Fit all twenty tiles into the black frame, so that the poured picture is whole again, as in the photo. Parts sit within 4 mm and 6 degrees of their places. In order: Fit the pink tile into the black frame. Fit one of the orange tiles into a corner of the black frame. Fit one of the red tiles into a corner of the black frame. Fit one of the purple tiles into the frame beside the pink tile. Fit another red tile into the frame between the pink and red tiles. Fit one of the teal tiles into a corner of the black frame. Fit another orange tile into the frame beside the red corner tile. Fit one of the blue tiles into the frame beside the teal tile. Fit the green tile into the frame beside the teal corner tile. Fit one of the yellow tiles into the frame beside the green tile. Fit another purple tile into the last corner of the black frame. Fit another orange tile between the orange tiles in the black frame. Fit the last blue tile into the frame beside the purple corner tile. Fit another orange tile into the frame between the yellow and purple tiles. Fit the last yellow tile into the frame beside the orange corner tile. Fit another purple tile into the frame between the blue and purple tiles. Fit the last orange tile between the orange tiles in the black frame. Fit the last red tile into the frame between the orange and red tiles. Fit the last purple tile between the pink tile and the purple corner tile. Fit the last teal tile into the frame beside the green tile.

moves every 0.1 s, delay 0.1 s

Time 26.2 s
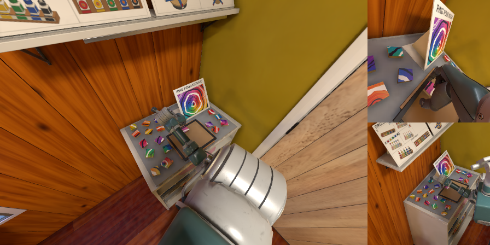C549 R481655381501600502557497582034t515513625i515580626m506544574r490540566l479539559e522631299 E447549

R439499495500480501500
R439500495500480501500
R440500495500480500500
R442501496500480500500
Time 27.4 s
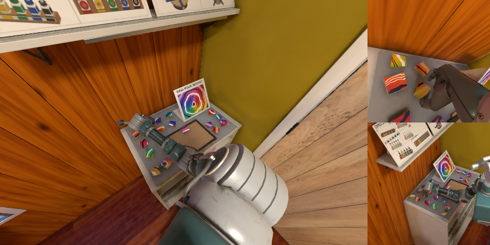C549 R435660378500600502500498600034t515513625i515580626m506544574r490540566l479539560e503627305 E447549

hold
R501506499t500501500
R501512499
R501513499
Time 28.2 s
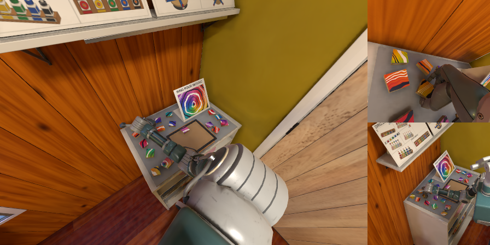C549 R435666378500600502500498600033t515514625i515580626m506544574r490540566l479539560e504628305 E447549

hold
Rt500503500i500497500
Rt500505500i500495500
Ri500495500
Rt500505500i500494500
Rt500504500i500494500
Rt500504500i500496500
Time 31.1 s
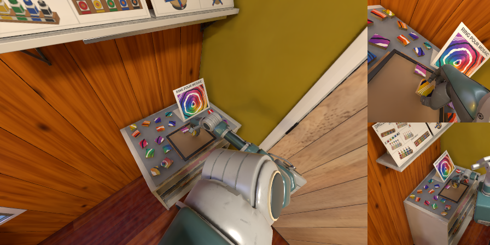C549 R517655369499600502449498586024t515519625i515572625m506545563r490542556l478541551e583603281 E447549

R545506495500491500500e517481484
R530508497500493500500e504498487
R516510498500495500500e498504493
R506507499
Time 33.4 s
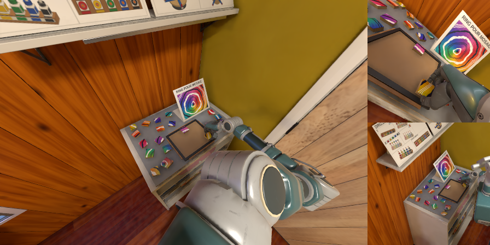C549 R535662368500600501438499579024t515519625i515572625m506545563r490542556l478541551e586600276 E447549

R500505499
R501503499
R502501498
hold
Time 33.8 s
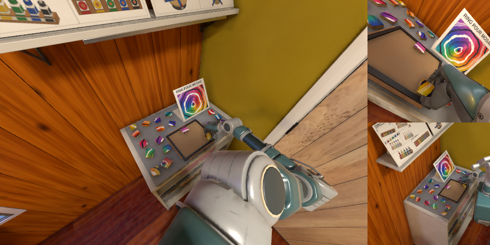C549 R535663368500600501438499579024t516520625i515573625m506545563r490542556l478541551e586601276 E447549

hold
hold
Rt500505499i500495499
Rt499500500i500499500
Rt500499500i500501500
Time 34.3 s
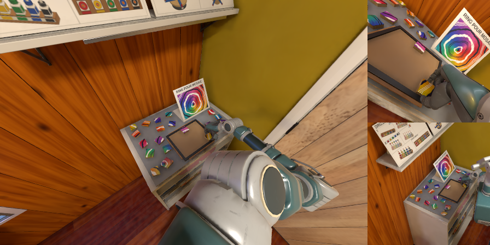C549 R536663368500600501438499579025t516520624i515574625m506545563r490542556l478541551e586601276 E447549

Rt500498500i500501500
Rt500497500i500502500
Rt500496500i500502500
R499500499t499493500i500505500m500499504r500500503l500500502
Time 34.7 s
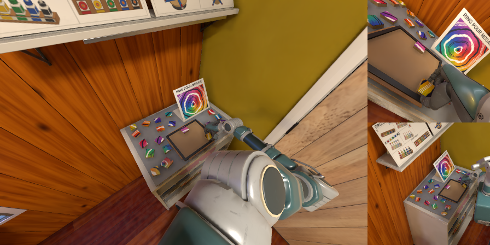C549 R536663368500600501438499579027t516519624i515576625m506545563r490542556l478541551e586601276 E447549

Rt499492500i500504500m500498507r500499504l500499503
Rt499493500m500498508r500497505l500498506
Rt500497500m500500506r500499506
Rt500501500m500501504l500500503
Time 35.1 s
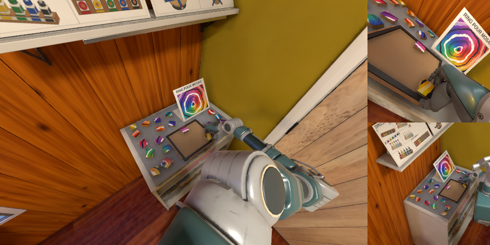C549 R536664368500600501438499579035t515511624i515580625m506543571r490540562l478539556e586601276 E447549

Rt500502500m500501503r500501503l501500502
R499496500t500502500r500500502l501500502
R499490500
R502483504500498500500r500500501
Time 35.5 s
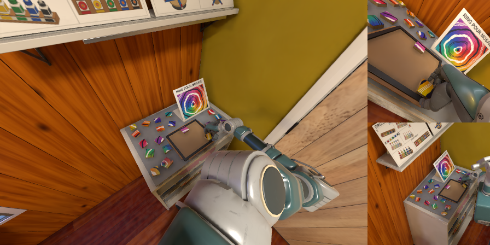C549 R536662368500600501438499579034t515513624i515580625m506544574r490540565l479539559e587600276 E447549

R508478510500495500500r500500501l500500501e501496509
R518483521500491500500e498500517
R527493532500488500500e495499528
R527504533500487501500
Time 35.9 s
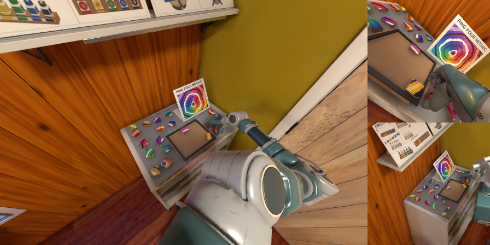C549 R543655376499600501430499571034t515513624i515580625m506544574r490540566l479539560e587599283 E447549

R518512523501489501500
R508513510501493500500
R502507502
hold
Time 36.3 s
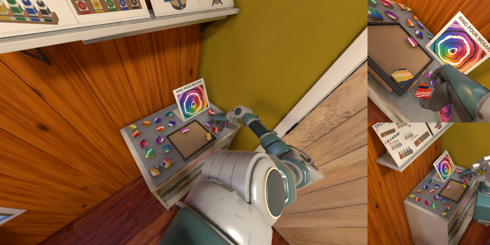C549 R548660382498600501422498563034t515513624i515580625m506544574r490540566l479539560e584599288 E447549

hold
hold
R499507500
R499513499
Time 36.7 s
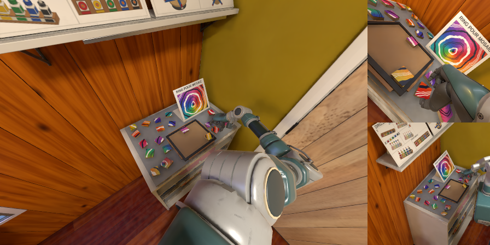C549 R548661382498600502423498563034t515513624i515580625m506544574r490540566l479539560e584600289 E447549

R499513499
R499509499
R499504499
R499501499500499500500
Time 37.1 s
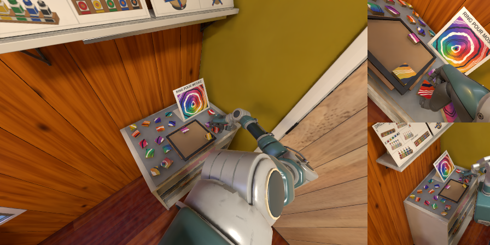C549 R548665382498600502423498563034t515513624i515580625m506544574r490540566l479539560e582602289 E447549

hold
hold
Rt500503500i500497500
Rt500505500i500495500
Ri500495500
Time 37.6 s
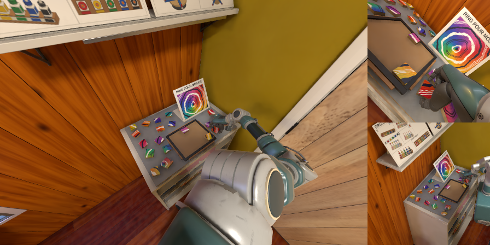C549 R548665382498600501422498563031t515515624i515578625m506544574r490540566l479539560e582602289 E447549

Rt500504500i500495500
Rt500504500i500495500
Rt500504500i500495500
Rt500502500i500497500
Rt500506499i501493499m500500498r500500498l500500498
R499499499t500508498i501491498m500500497r500500497l501500497
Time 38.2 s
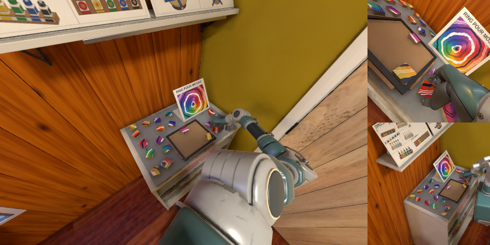C549 R548665382498600501422498563026t515518625i515574626m506544574r490540566l479539560e582602289 E447549

R499493498m500500497
R499487498500502500500t501510498i501490498m500500497r500500497l501501497
R498484499500507500500t501510499m500500497r500500497
R497486500500514500500m500500497l500500498
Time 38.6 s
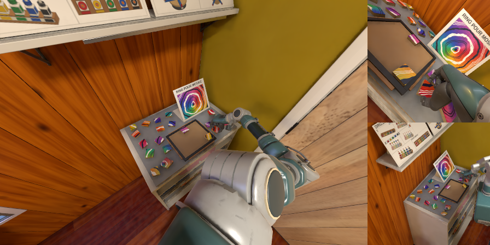C549 R548662382498600501423498564025t515519624i515572625m506544570r490540562l479540556e584600288 E447549

R492486502500522500500m500500497r500500497l500500498
R486485505500527500500
R479487508500529500500m500500497r500500497l500501498
R475492510500531500500
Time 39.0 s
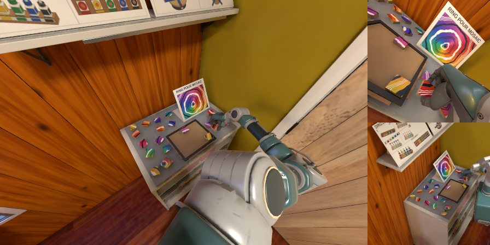C549 R544656384499600502447498585025t515519624i515572625m506544567r490540559l479540554e584601286 E447549

R473496510500532500500m500500497r500501498l500501498
R473498511501532499500
R473499511501532499500
R473499511500531500500m500501499r499501499l500501499
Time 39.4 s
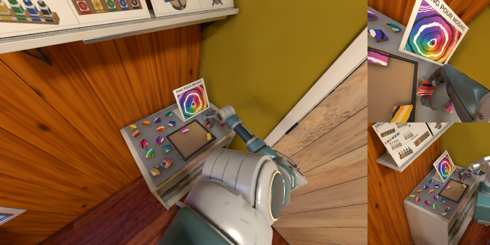C549 R534655388500600502489498599025t515519624i515572625m506544564r491541557l478541552e573613289 E447549

R473500511500531500500
R473501511500531499500
R473502510500532499500i501491499r500502499
R474502510500531500500
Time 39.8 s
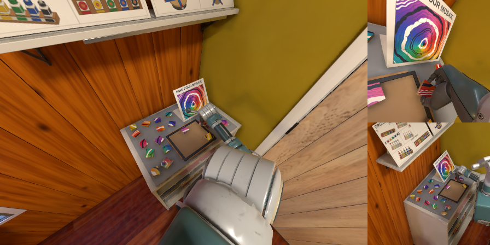C549 R523655393500600502533498594025t515519624i515572625m506545563r490542556l478542551e554622298 E447549

R478505509500529500500
R482507507500526499500
R489507503500522499500e470503516
R494506501500516500500
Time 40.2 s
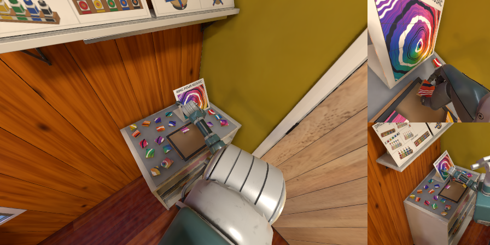C549 R515658396501600501568498574025t515519624i515573626m506545563r490543556l478542551e537626305 E447549

R499503500500509500500
hold
R500500498
hold
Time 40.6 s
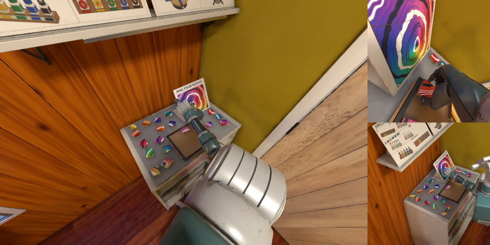C549 R514659397502600501576498565025t515519624i515573626m506545563r490543556l478542551e535626307 E447549

hold
hold
R501499498
R502499498
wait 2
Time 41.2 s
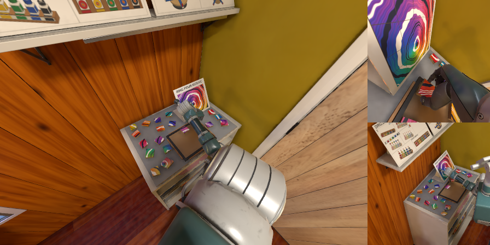C549 R514659396502600501575498566025t515519624i515573626m506545563r490543556l478542551e535626306 E447549

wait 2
R501499498499499500500
R501499497
R501500498
R500502498
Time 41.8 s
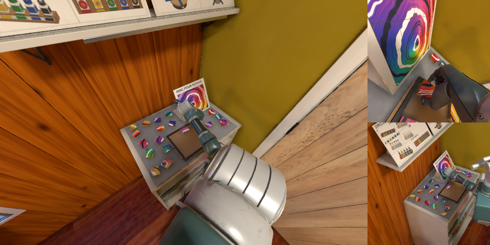C549 R514659396502600500575499566025t515519624i515573626m506545563r490543556l478542551e535626306 E447549

R500504499
R500505499
R500505498
R500505498
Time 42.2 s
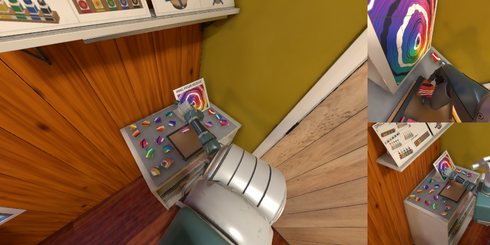C549 R514661396502600500575499566025t515519624i515573626m506545563r490543556l478542551e535626306 E447549

R500505498
R500504500
R501502502
R501500502
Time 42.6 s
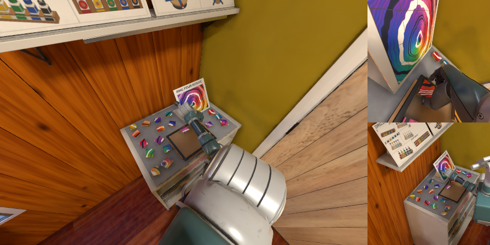C549 R514663397502600500575499566025t515519624i515573626m506545563r490543556l478542551e535626306 E447549

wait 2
Rt501507499i501493499
Rt500502500i500498500
Rt500499500i500501500
Rt500499500i500501500
Rt500498500i500502500
Rt500498500i500503500
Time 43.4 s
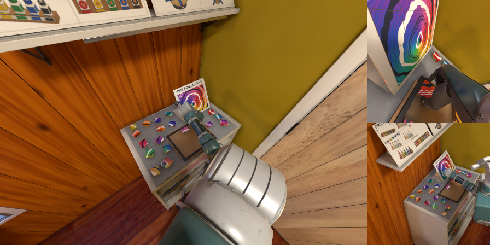C549 R515663397502600500575499566028t515517624i515574626m506545563r490543556l478542551e535626306 E447549

Rt500494500i500507500m500500502r500499501l500499501
Rt500491500i500513500m500499506r500499502
Rt500494500i500513499r500498506l501498505
Ri500505500m500500506r500499504l500499503
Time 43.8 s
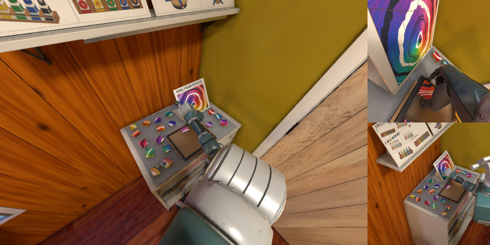C549 R515663397502600500575499566041t515509625i515586626m506544568r490542558l478541552e535626306 E447549

Ri500499500m500500506r500498507l501498506
hold
R500498499r500499504l501499504
R500492499m500500501r500500502
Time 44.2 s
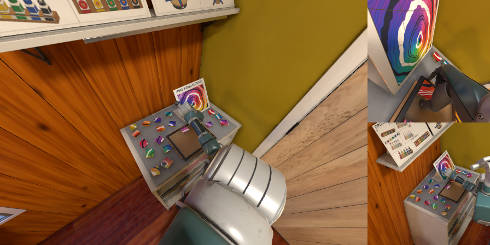C549 R515663397502600500575499566041t515509624i515585626m506544573r490540565l479539558e535626306 E447549

R501486499m500500501
R507481499500495500500
R516481499500489500500
R533485499500483500500
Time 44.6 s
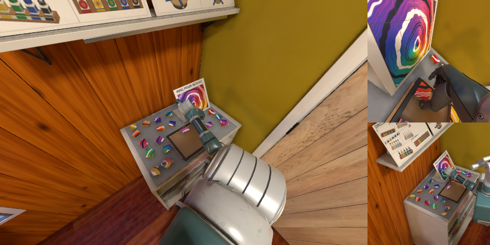C549 R518657397502600500570499572041t515509624i515585626m506544574r490540566l479539559e539625306 E447549

R548491500501478500500
R559495500501476500500
R563498500501475500500e554480477
R563499501500475500500e550476479
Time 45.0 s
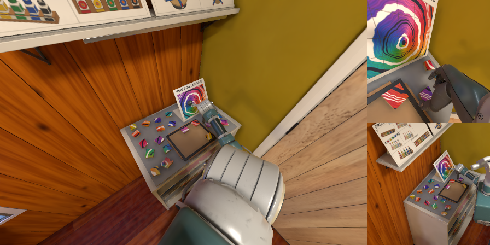C549 R536655398502600501547499588041t515509624i515585626m506544574r490540566l479539559e554621300 E447549

R562501501500476501500e544474482
R556504500501477501500
R546507500501479500500
R531510500501483500500
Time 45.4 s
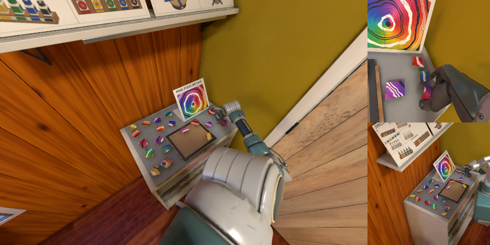C549 R562656399500600502511498599041t515509624i515585626m506544574r490540566l479539559e575609291 E447549

R517512500501487500500
R506509499500493500500
hold
hold
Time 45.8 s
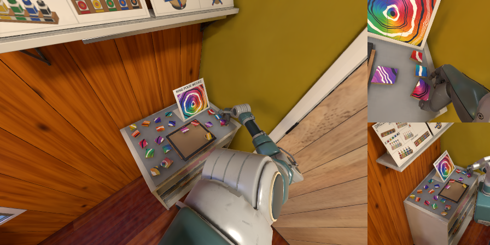C549 R567660399500600502499498600041t515509624i515585626m506544574r490540566l479539559e577607291 E447549

hold
hold
hold
R498500499
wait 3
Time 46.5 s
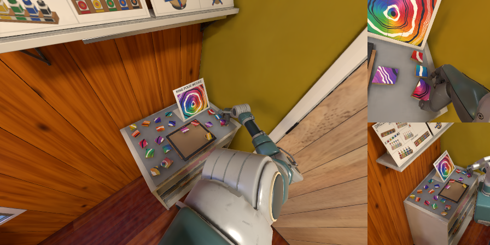C549 R566660399500600502499498600041t515509624i515585626m506544574r490540566l479539559e577607291 E447549

R499507499
R499513499
R499514499
R499509500
R499505499
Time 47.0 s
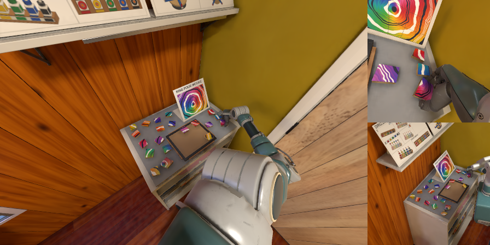C549 R566664399500600502499498600041t515509624i515585626m506544574r490540566l479539559e576608291 E447549

hold
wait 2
Rt500504500i500496500
hold
Rt500504500i500496500
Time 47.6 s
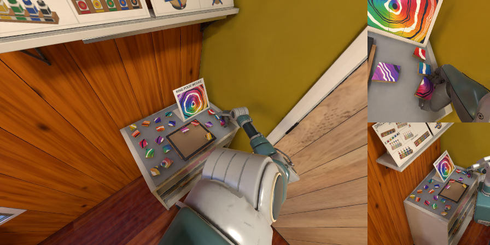C549 R566665399500600502499498600038t515510624i515583626m506544574r490540566l479539559e576609291 E447549

Rt500504500i500496500
Ri500495500
Rt500503500i500495500
Rt500502500i500497500
Rt501507499i501493499m500500498r500500498l500501499
Rt501508499i501492499m500500497r500500497l501500497
Rt500510499i501490499
